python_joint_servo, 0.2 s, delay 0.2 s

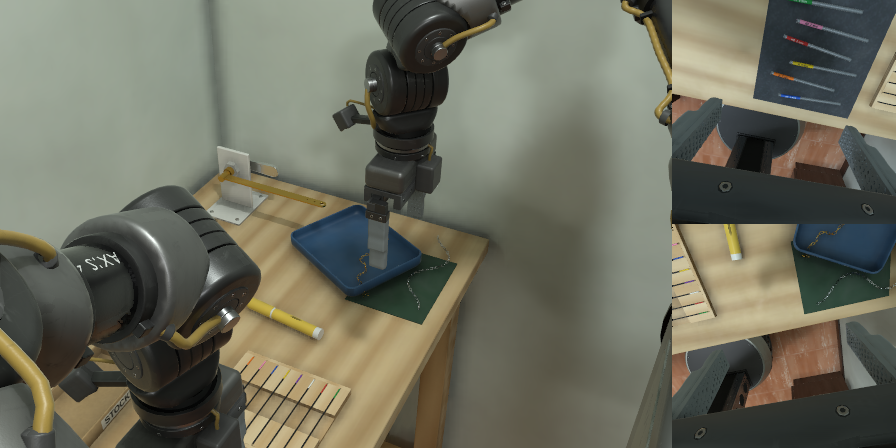R joints -40 126 25 113 -60 17 137, 442 -469 174, 0 0 -100, 0 -100 0, 110. L joints 116 -10 -117 96 -55 23 -163, 455 -46 159, 0 0 -100, 0 -100 0, 110. Torso joints 712. Camera 162 268 760, 36 -72 -59, -90 -45 0
right.servo_j([-0.699, 2.202, 0.430, 1.965, -1.051, 0.296, 2.394])
right.gripper.move(0.110)
left.servo_j([2.033, -0.172, -2.049, 1.681, -0.967, 0.394, -2.849])
left.gripper.move(0.110)
torso.move(0.712)

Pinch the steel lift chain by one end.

right.servo_j([-0.692, 2.203, 0.435, 1.964, -1.059, 0.304, 2.393])
left.servo_j([2.041, -0.171, -2.048, 1.681, -0.965, 0.402, -2.848])
torso.move(0.703)
